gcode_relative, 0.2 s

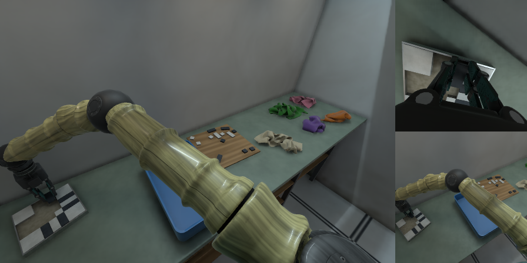R 853 242 48, 0 0 -100, 26 -97 0, 25. Base. Camera 122 -50 707, 66 -46 -60, -57 -82 0

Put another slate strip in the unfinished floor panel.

G91 G1 X0.2 Y0.0 Z-3.6 A0.0 B0.0 C0.0 S19.6
